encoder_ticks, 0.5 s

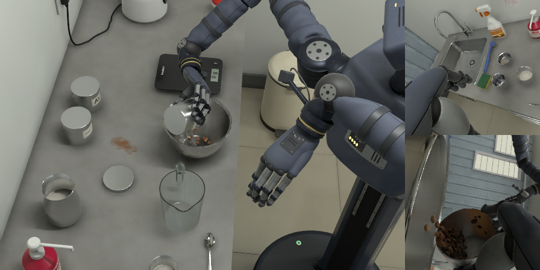R joints 74 116 -114 103 8 69 -14, 320 -443 182, 89 32 -34, -22 93 29, 76, tips 17 2 125, 21 93 125, 4 93 125, -13 89 122, -27 88 109. L joints 131 17 -88 103 -86 92 -93, 440 -23 448, 0 0 -100, -100 0 0, 96, tips 15 12 123, 21 -106 124, 4 -106 125, -13 -107 122, -28 -104 102. Torso joints 808. Camera 1024 380 1410, -44 -46 -77, -76 65 4
2889,3364,755,3226,2137,2837,1894,76,17,2,125,21,93,125,4,93,125,-13,89,122,-27,88,109,3539,2238,1043,3222,1075,3094,986,96,15,12,123,21,-106,124,4,-106,125,-13,-107,122,-28,-104,102,808

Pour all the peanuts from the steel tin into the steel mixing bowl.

2916,3397,732,3238,2127,2860,1791,62,18,49,116,20,67,124,4,80,124,-11,83,121,-27,88,109,3539,2238,1043,3222,1075,3094,986,96,15,12,123,21,-106,124,4,-106,125,-13,-107,122,-28,-104,102,808
